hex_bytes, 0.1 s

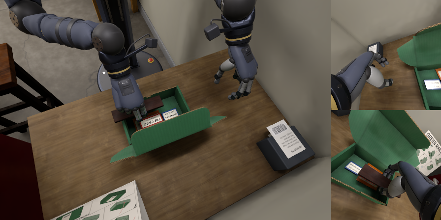R -65 513 224, -1 100 0, 39 1 -92, 35, tips 15 21 124, 24 71 125, 7 71 125, -10 43 56, -22 42 51. L 204 447 269, -15 98 -9, -66 -3 75, 47, tips 15 -16 125, 24 -78 126, 7 -78 125, -10 -40 66, -21 -39 60. Base. Camera 631, 4 92 39, 100 -5 0

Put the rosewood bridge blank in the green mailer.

8B184E8127FE7FF80CC8780080080080080080080080080080080080080080080080080080080080080080D800800800800800800800800800800800800800800800800800800
